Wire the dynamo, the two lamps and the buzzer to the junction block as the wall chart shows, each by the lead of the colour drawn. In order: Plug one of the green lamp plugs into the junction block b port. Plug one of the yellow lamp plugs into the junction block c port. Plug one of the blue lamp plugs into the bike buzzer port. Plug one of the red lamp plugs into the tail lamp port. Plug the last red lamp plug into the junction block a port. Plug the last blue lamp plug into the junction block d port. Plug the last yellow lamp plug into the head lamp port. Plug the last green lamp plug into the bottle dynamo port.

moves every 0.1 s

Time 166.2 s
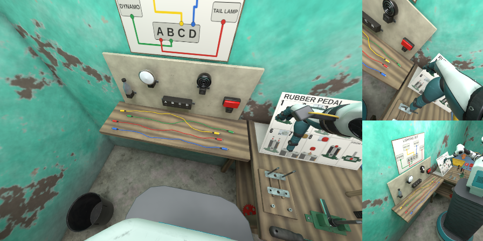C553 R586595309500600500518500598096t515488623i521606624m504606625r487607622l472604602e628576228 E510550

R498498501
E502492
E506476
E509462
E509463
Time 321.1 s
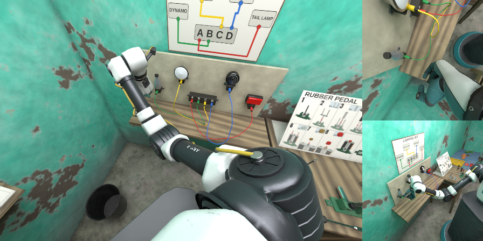C550 R454609396441558557561578484009t518530606i517564608m507544574r490540566l479539559e494605312 E459548

hold
hold
hold
hold
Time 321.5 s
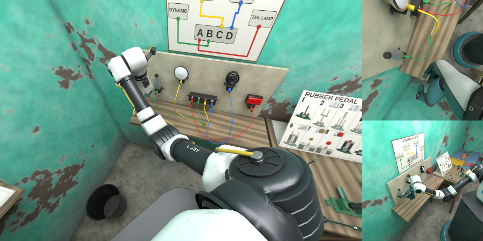C550 R454609396441558556561578484009t518530606i517564608m507544574r490540566l479539559e494605312 E459548

hold
hold
hold
hold
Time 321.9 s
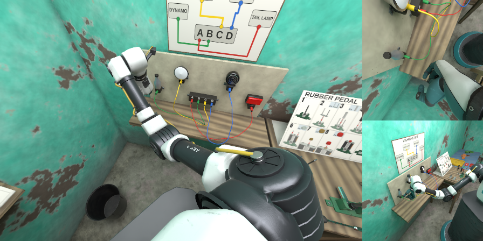C550 R454609396441558556561578484009t518530606i517564608m507544574r490540566l479539559e494605312 E459548

done
